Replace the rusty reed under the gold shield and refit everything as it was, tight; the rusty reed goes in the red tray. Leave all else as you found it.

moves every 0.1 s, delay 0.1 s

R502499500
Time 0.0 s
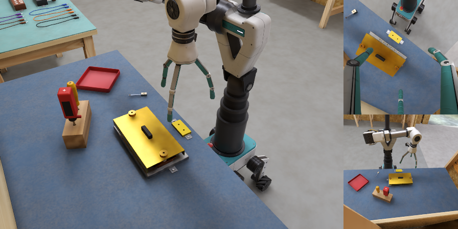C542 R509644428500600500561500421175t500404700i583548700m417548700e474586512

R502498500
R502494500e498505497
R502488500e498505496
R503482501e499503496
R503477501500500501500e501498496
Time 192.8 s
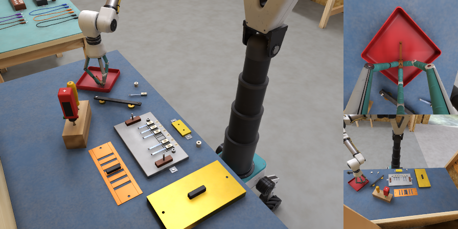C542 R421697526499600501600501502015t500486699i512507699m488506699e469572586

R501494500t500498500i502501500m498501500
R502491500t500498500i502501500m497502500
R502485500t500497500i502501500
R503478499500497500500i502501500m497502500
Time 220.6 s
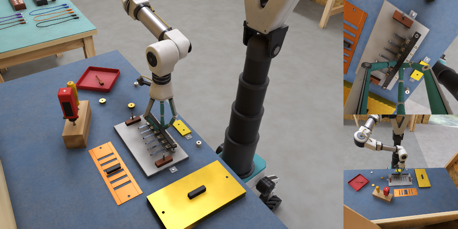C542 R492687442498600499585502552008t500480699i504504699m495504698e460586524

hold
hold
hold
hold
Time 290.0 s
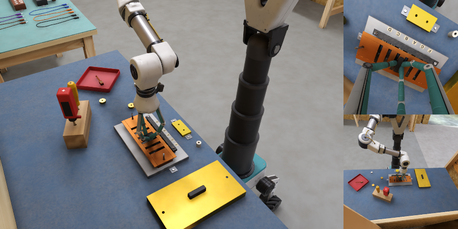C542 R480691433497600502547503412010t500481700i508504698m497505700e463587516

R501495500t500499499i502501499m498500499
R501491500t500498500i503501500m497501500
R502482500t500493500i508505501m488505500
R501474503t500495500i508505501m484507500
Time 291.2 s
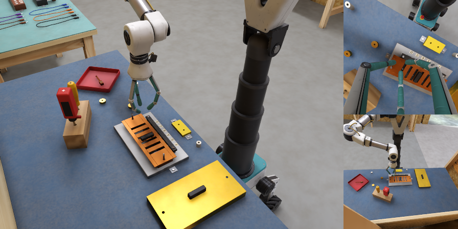C542 R473679463498600500547501412032t500477699i519511699m481511699e458577548

R483506583
R483506583
R483506583500500499500
R483506582
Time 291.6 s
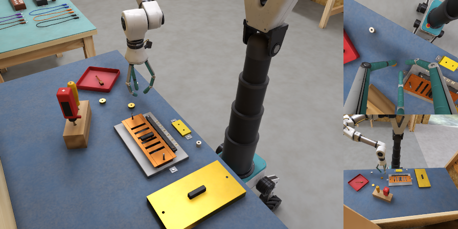C542 R468681490499600500547501412032t500477699i519511699m481511699e465575575

R483509580
R485513573
R490520554
R494523532
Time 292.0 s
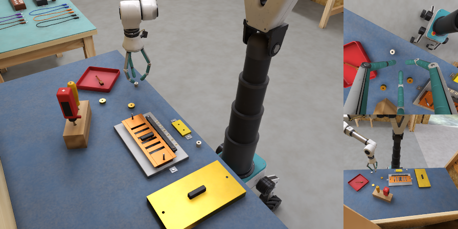C542 R462685519500600500547500412032t500477699i519511699m481511699e479570600

R498519514
hold
hold
hold
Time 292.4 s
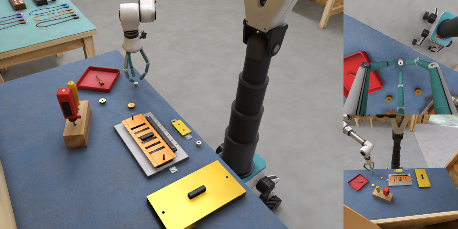C542 R461690524500600500547500412032t500477699i519511699m481511699e480570600

hold
hold
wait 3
R501503500t500502500i499500500m501499500
R501507499t500506498i493496498m507496498e498500498
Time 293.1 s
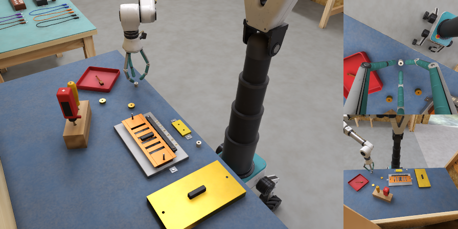C542 R461690524500600500547500412032t500477699i519511699m481511699e480570600

R501511499500501500500t500501500i499500500m501499500e496501495
R501513499t500505499i494496499m506496499e495500494
R502515499t500498501i503502501m497502501e496504494
R502515500e497505495
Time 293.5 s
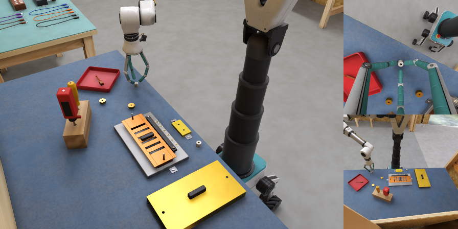C542 R461694524500600500547500412023t500482699i515509698m485508698e478571599

R502511500
hold
hold
R501500500
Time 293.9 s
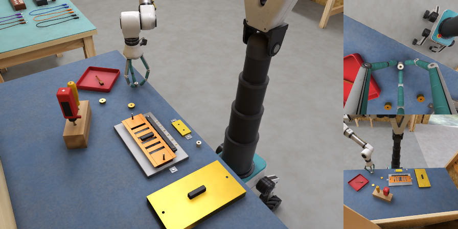C542 R461698524500600500546500411028t500480699i518510699m482510699e477572597

hold
hold
Rt500505500i497498500m503498500
hold
Rt500505500i497498500m503498500
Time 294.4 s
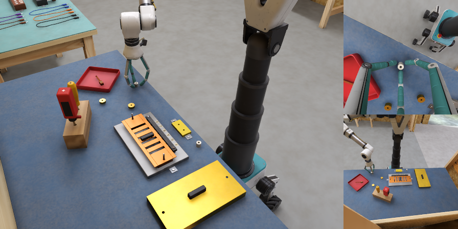C542 R461698524500600500546500411027t500481699i517510699m483510699e477572597

Rt500505500i497498500m503498500
Rt500505500i497498500m503498500
Rt500505500i497498500m503498500
Rt500499500i497498500m499500500
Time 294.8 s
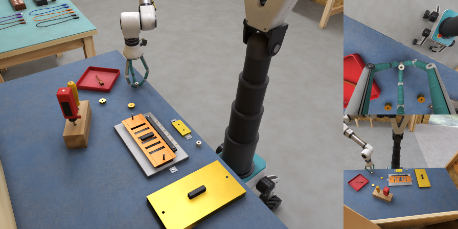C542 R461698524500600500546500411016t500488700i513507699m487508699e477572597

Rt500503499i496498499m504498499
Rt500508497i492496497m510495497
Rt500507498i495497498m508496497
R501494500t500505498i495497498
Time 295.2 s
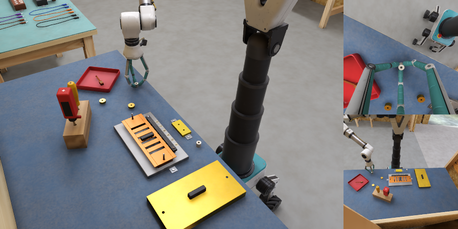C542 R461698524500600500546500411013t500490699i512507699m487507699e477572597

R501487500i494497498
R502476496m507495498
R502466489
R504463473
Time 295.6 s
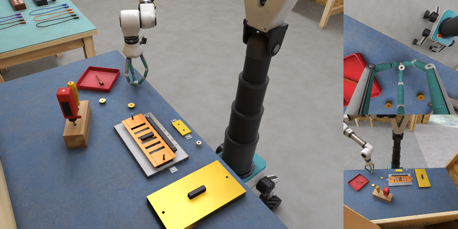C542 R461695524500600500546500411013t500490699i512507699m488508699e478571598

R503467452i493497498m508494497
R504473435i493497497
R504478424e467505447
R505479422t500505498m509495496e467503439
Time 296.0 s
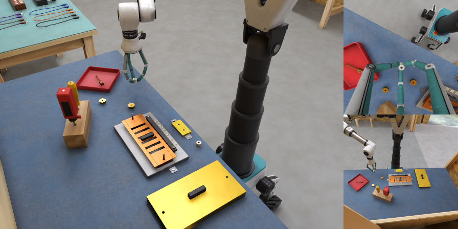C542 R461685512500600500546500411013t500490699i511507699m487507699e474571593

R505479421t500506498
R506479422
R506479422i492496498m509494497
R506482423499500500500i492496497
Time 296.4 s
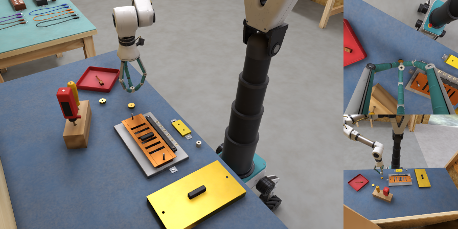C542 R461679487500600500546500411013t500490699i512507699m487507699e463572572

R505487426
R505496439m510494496e492502444
R503508459m511494496e497507461
R502514479t500507498e499506479
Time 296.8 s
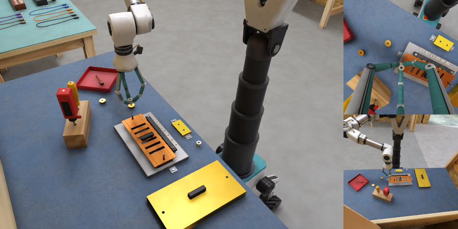C542 R462674463500600500546500411013t500490699i511507698m487507699e458574550

Re501508493
hold
R501501500
R502500500
